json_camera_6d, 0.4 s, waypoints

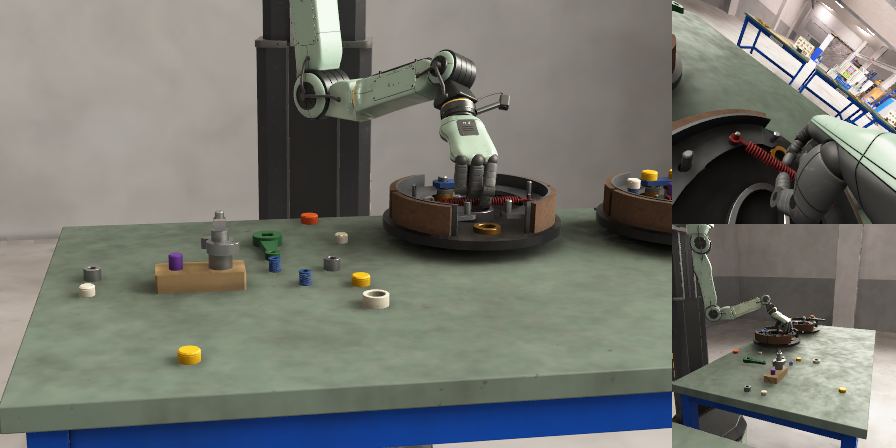R 253 -29 1879, 2 97 22, 12 22 -97, 2, tips 23 40 128, 24 69 130, 8 54 76, -14 52 67. Base. Camera 1349, 0 -97 -26
{"arm": {"position": [0.253, -0.029, 1.879], "rotation": [0.992, -0.048, 0.116, 0.124, 0.218, -0.968], "gripper": 0.002, "thumb": [0.023, 0.040, 0.128], "index": [0.024, 0.069, 0.130], "middle": [0.008, 0.054, 0.076], "ring": [-0.014, 0.052, 0.067]}, "base": [0.000, 0.000, 0.000]}

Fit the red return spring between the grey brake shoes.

{"arm": {"position": [0.253, -0.031, 1.879], "rotation": [0.992, -0.048, 0.117, 0.124, 0.218, -0.968], "gripper": 0.004, "thumb": [0.023, 0.039, 0.128], "index": [0.024, 0.070, 0.130], "middle": [0.008, 0.054, 0.076], "ring": [-0.013, 0.052, 0.067]}, "base": [0.000, 0.000, 0.000]}
